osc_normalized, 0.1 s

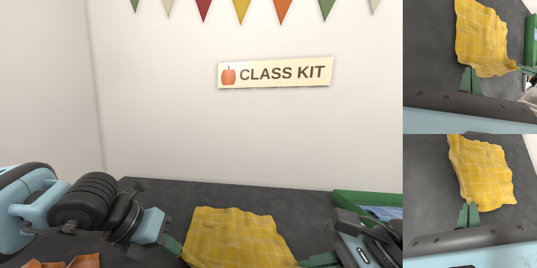R 508 -158 76, 35 54 -76, 91 0 42, 2. L 509 112 77, 37 -54 -76, -23 -84 49, 1. Base. Head 9 9. Camera 263 14 375, 98 15 -15, 15 -99 0

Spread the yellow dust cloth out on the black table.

[-0.068, 0.003, -0.059, -0.026, 0.013, -0.007, 1.00, -0.073, -0.003, -0.061, 0.029, 0.006, 0.023, 1.00, 0.000, 0.000, 0.000, 0.000, 0.000]
